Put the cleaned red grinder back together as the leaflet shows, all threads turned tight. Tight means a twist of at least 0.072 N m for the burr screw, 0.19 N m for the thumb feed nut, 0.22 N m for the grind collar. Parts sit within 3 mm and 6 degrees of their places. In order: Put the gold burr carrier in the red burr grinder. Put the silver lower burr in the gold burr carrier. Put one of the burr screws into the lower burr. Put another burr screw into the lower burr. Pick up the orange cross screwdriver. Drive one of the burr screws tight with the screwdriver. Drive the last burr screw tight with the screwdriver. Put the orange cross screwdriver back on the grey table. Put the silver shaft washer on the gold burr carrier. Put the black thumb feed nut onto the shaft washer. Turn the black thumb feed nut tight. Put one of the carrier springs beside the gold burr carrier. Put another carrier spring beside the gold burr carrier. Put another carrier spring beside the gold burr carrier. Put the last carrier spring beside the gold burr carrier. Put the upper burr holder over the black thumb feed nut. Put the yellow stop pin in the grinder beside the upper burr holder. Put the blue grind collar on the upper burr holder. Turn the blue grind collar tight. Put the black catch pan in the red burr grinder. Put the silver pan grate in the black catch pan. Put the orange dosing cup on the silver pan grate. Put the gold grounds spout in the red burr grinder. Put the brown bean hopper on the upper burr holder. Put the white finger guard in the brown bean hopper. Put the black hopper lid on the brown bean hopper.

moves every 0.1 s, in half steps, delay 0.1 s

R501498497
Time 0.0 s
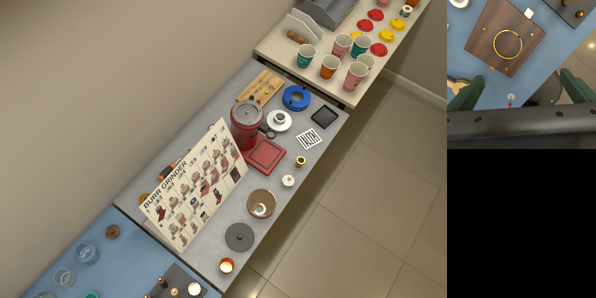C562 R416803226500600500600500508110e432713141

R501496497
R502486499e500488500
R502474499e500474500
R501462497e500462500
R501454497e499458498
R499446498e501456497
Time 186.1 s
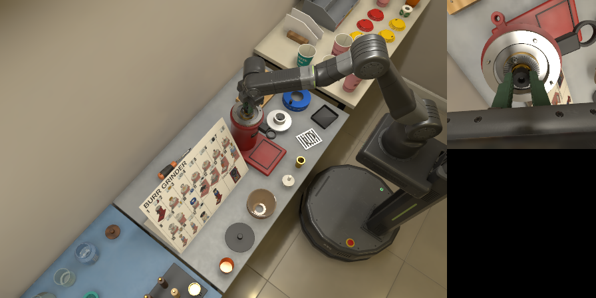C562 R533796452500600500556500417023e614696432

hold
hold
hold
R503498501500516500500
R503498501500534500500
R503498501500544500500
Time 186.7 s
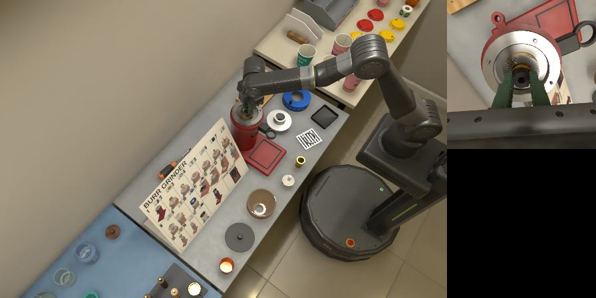C562 R533796452500600500546500411023e614696432

R503498501500544500500
R503498501500544500500
R503498501501542502500
R503498501501528502500
hold
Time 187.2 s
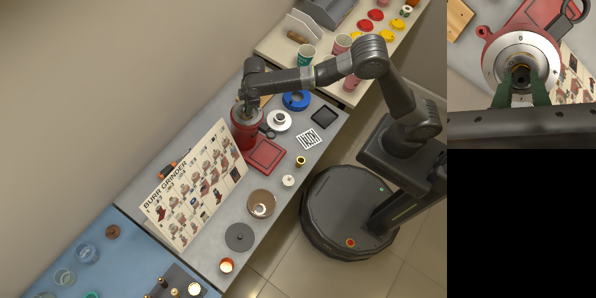C562 R533796452499600500517500401024e614696432

hold
R503498501500502500510
R503498501500502500509
hold
hold
hold
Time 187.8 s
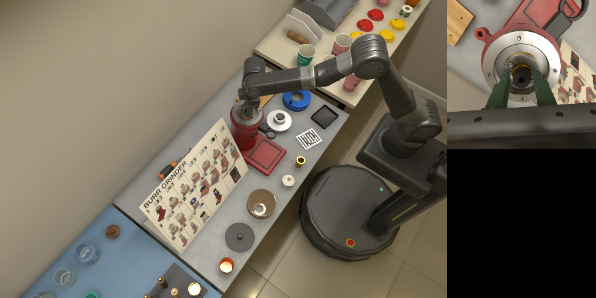C562 R533796452500600500516500401033e614696432

hold
R502494499
R502482499
R504466503498498501489
R509454518500486500500
R514452540500474500500
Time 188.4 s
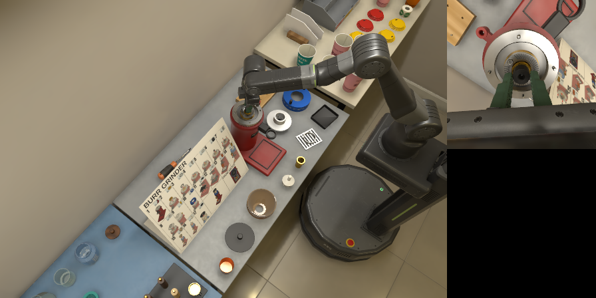C562 R533790454499600500520500402022e616694432

R522482572500462500500
R528516601500452500500
R531544610500444500500
R530556609500442500500
R529566602500442500500
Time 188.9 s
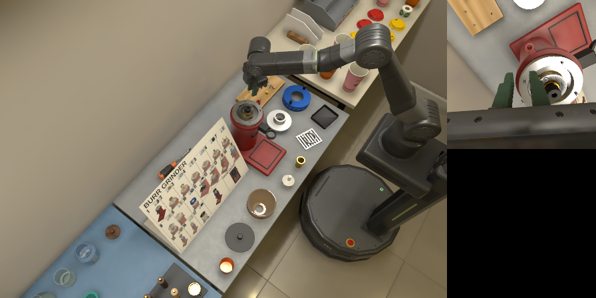C562 R540795478500600499560500420022e616695445

R529572598502440499500
R528578596503438501500
R526582593501440502500
R526584588500442500500
R524588585500442500500
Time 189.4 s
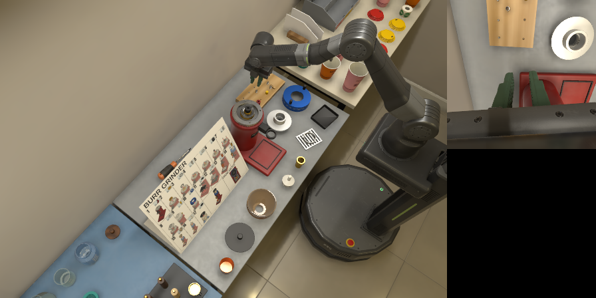C562 R546815501500600499591500459022e610707460

R522592581501442502500
R521594575501446502500
R517592559503454501500
R512588541503464501500
R506568520501476502500
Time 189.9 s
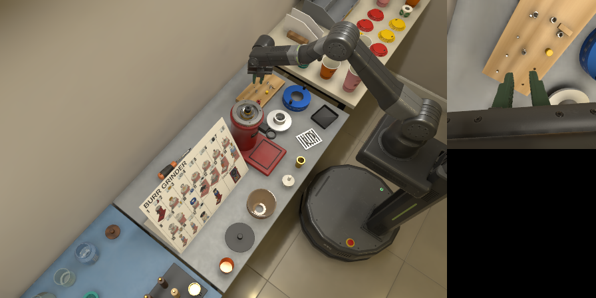C562 R550840520500600500600500506022e605725474

R504546507500486500500
R502520499
R502506499
hold
hold
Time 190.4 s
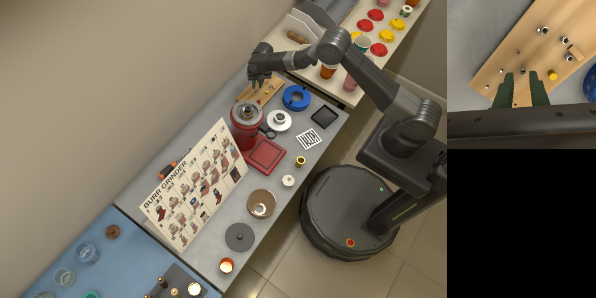C562 R551848522500600500599500515022e604729475

R504514498
R505530497
R505534497
R504526498
R502514499
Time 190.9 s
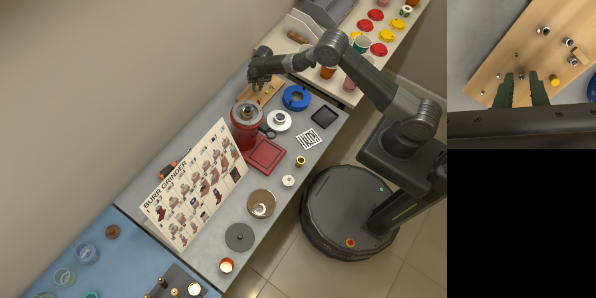C562 R552855522500600500599500514022e602733476

hold
hold
R502498499500500500496
hold
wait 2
R502498499501502502496
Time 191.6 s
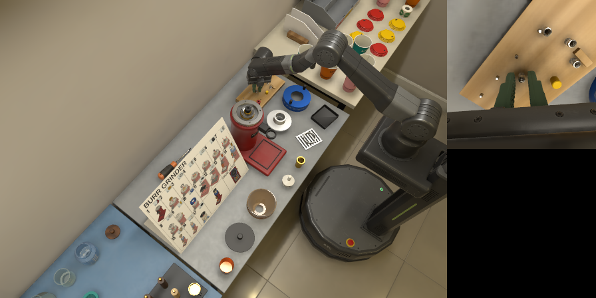C562 R552855522500600500599500514018e602734476

hold
R502498499500500500497
hold
R502498499500500500497
hold
